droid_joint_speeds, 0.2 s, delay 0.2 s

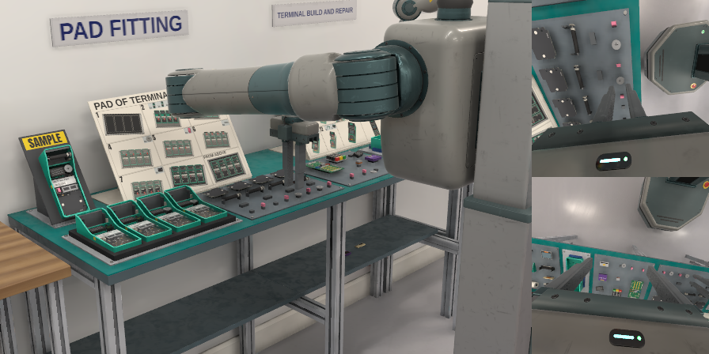R joints -21 120 18 126 -70 70 -137, 437 -415 214, 0 0 -100, 0 100 0, 128. L joints 83 10 -93 102 -98 87 3, 517 -57 44, 0 0 -100, -100 -2 0, 26. Torso joints 622. Base. Camera -617 1140 572, 69 -66 -30, -70 -72 -1

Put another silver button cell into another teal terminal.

[0.00, 0.00, 0.00, 0.00, 0.00, 0.00, 0.00, 0.00, 0.00, -0.01, 0.00, -0.01, 0.01, 0.00, 0.00, 0.80, 0.000, 0.000, 0.000, 0.00]
